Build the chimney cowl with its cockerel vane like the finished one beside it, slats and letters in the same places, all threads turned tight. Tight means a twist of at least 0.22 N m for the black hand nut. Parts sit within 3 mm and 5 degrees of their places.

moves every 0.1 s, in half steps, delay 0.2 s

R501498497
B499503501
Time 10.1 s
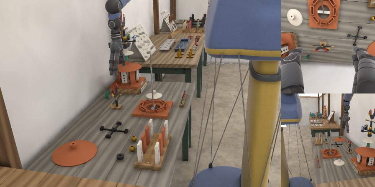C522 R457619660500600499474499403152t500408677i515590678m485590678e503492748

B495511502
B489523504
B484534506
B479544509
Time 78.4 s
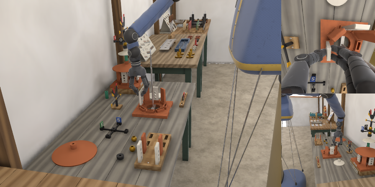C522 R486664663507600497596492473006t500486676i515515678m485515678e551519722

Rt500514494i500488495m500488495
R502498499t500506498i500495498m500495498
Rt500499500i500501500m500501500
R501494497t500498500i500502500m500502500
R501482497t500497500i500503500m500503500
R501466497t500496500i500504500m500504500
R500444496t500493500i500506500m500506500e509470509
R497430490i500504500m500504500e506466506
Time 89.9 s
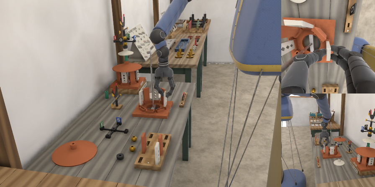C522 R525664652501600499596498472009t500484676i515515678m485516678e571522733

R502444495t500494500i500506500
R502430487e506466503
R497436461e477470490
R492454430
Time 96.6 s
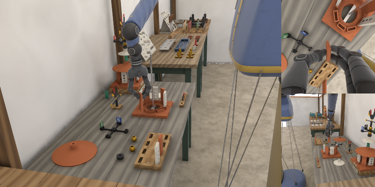C522 R488648615505600501596495527006t500486675i515514677m485515677e524510699

R500506606502478499500e556490554
R507524589502480499500e543504538
R506532562503482501500
R506536533503488501500
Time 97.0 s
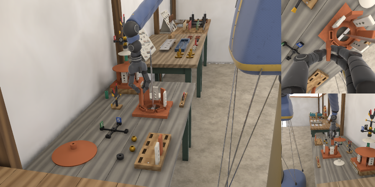C522 R488650642505600502590494544006t500486675i515514677m485515677e539507714

R503530510
R502516499
hold
hold
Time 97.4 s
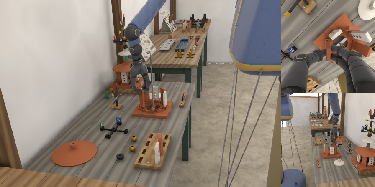C522 R488657648505600503586494550006t500486675i515514677m485515677e540510714

hold
R503500496
R502504495500502500500
R502508495
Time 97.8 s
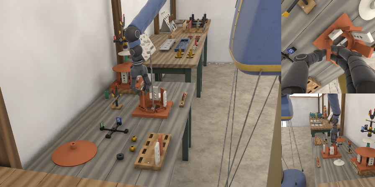C522 R488657648505600503586494550006t500486675i515514677m485515677e540510714

R501506497
R502506499
R502506499
R503508496
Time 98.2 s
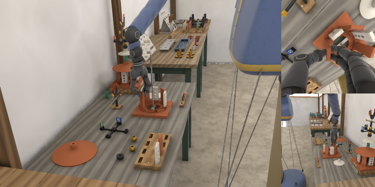C522 R488659648505600503587494549006t500486675i515514677m485515677e540512714

R503508496
R501508497
R502506499
R502504499
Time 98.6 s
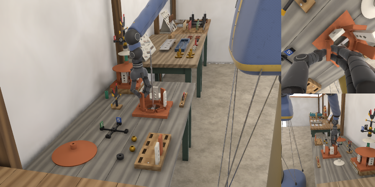C522 R488662648505600503587494549006t500486675i515514677m485515677e540513714

R502502499
R501500497t500516493i500486494
hold
R501498497
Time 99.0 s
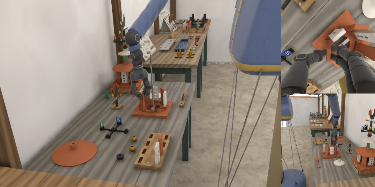C522 R488663648505600503587494549006t500486675i515514677m485515677e539514713

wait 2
Rt500508497i500493498m500493498
R501498497t500501500i500499500m500499500
Rt500499500i500501500m500501500
R502494499t500497500i500503500m500503500
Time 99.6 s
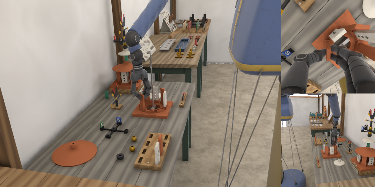C522 R488664648505600503587494549007t500485676i515514677m485515677e539515713

R502482499t500497499i500504499m500504499
R501468497t500494500i500505500m500505500e506480506
R502446495i500505500e506468506
R502430487500502500500t500496501m500503501e506462508
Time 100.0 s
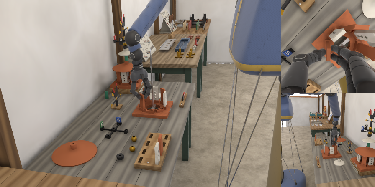C522 R488663648505600503587494549013t500482676i515517678m485518677e540514714

R501436463500510500500
R504454435499518498500
R506472409500522500500t500499500m500501500
R514482393500520500500e450508456
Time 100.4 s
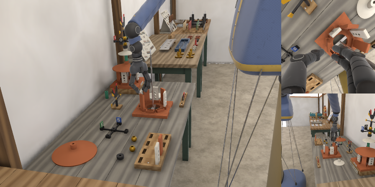C522 R488651645504600502588495547022t500477676i515522678m485522678e540507714

R518490389500520500500e443510449
R521494389500518500500
R522498389500518500500
R523496390498518501500
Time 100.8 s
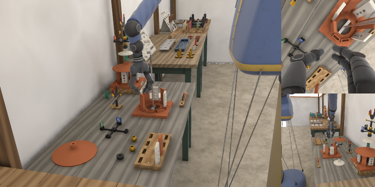C522 R491647624505600502594495533023t500476676i515522678m485522678e530507705

R523500390498518501500e449522439
R523500390500516500500e446522429
R523500390500516500500e448522428
R522502389498518501500e452524426
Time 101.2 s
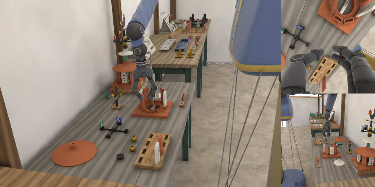C522 R495647602504600501598496520024t500476676i515522678m485522678e518512692

R523504390498518501500
R522498391500516500500
R523502390500516500500
R521502389498518501500
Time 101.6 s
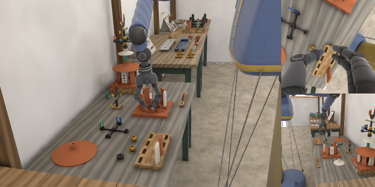C522 R500647579504600500600496507024t500476676i515522678m485522678e507516675

R523506390500518500500e464526410
R524508392500518500500e467526409
R523510390498520501500e473530406
R521514394499520503500
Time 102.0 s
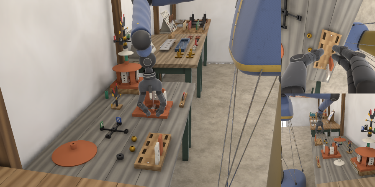C522 R504649556505600499600495495024t500476676i515522678m485522678e498522655

R520524406501520502500
R516536424500520500500
R512556455498514501500
R505566484
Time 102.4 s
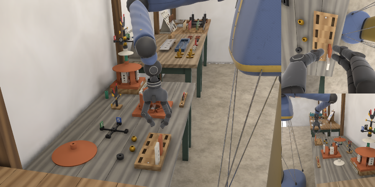C522 R508652534504600499598496480024t500476676i515522678m485522678e493529634

R502558499
R502538499
R500518500
hold
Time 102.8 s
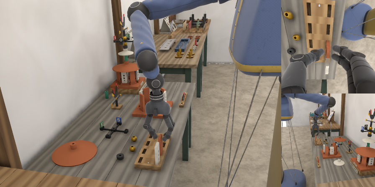C522 R510665529504600498596496474024t500476676i515522678m485522678e494540629

hold
hold
hold
hold
hold
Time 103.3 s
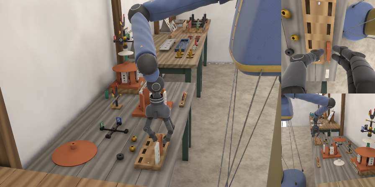C522 R510667529504600498597496474024t500476676i515522678m485522678e494541629

hold
Rt500505500i500496500m500495500
hold
Rt500505500i500496500m500495500
Rt500505500i500496500m500495500
Rt500505500i500496500m500495500
Rt500505500i500496500m500495500
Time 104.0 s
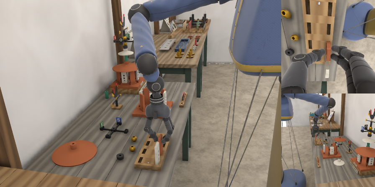C522 R510667529504600498597496474014t500482676i515518678m485518678e494541629

Rt500501500i500501500m500499500
Rt500507497i500495498m500494497
Rt500514493i500490496m500489495
Rt500519491i500485494m500485494
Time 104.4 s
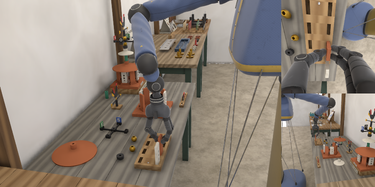C522 R510667529504600498597496474009t500484677i515517678m485515679e494541629

Rm500486494
Rm500485494
hold
hold
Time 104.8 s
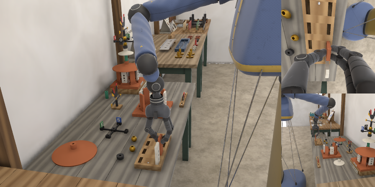C522 R510667529504600498597496474006t500486676i515515677m485514678e494541629

R502484499
R502468499
R501446502500502500500e493460508
R502434512500506500500
R504438541500514500500e502454546
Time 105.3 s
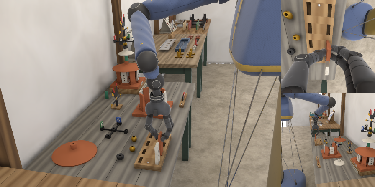C522 R510663529504600498596496474006t500486676i515515677m485514678e494540630

R505454574502520499500e504434568
R505470599502522499500e512432587
R507478607500522500500e526456604
R508486609500520500500
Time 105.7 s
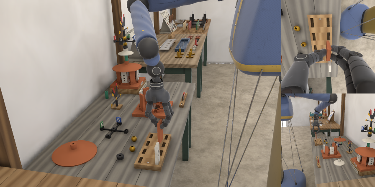C522 R510652540503600498593496464006t500486676i515515677m485514678e494528638

R508488609500520500500
R507492612503518501500
R507492612503518501500e554484611
R508492604502518499500e562498609
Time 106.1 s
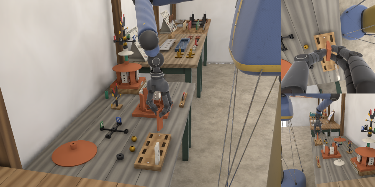C522 R512649564502600497587497450006t500486676i515515677m485514678e501522661

R508494600502518499500e570508610
R509496602502516499500e573502604
R507494607501516502500e578486601
R508494609501518502500e586484602
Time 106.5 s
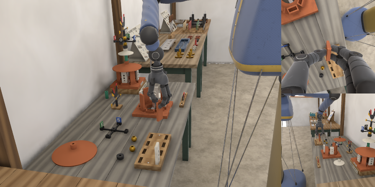C522 R513648586502600497580497440006t500486676i515515677m485514678e513521684

R509494611503518501500e589484600
R508496609502518499500e593490591
R508500609502520499500e598492586
R508502609503522501500e599492581
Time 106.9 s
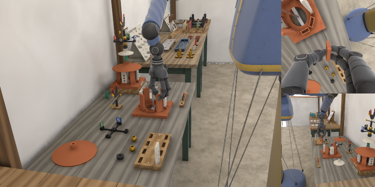C522 R514648610501600497571498430006t500486676i515515677m485514678e531518705

R508508609503522501500e597490573
R507520591503520501500e582502556
R503532566501518502500e560512536
R504536534501512502500
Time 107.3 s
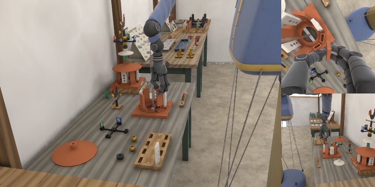C522 R515650634500600498559498420006t500486676i515515677m485514678e551516722

R502532512
R502518499502502499500
R501506497
hold
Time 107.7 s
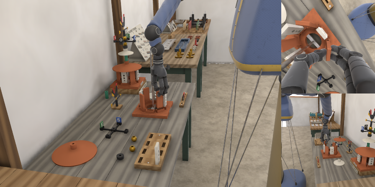C522 R516657640500600498554498416006t500486676i515515677m485514678e558519726

hold
hold
hold
hold
R500496496
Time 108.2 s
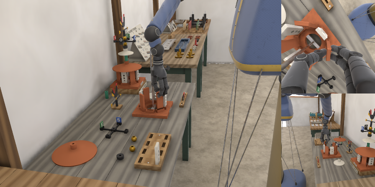C522 R516658641500600498553499415006t500486676i515515677m485514678e558520726

hold
hold
hold
R501498497498500501500
R501502497
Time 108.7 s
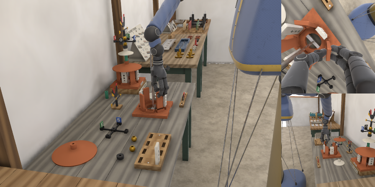C522 R516658640500600499553499415006t500486676i515515677m485514678e557520726

R502506499498498501500
R502508499
R504508498
R503508496
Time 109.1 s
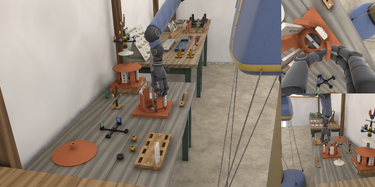C522 R515659640500600497554498416006t500486676i515515677m485514678e558521726

R501508497
R501508497
R502506499
R502506499
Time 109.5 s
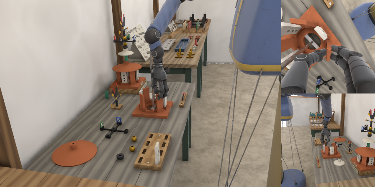C522 R515661640500600497554498416006t500486676i515515677m485514678e558522726

R502506499
R501504497
R501502497
hold
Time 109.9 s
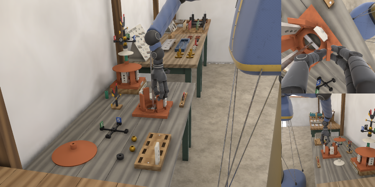C522 R516663640500600497554498416006t500486676i515515677m485514678e558523726

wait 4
R504498498
hold
hold
hold
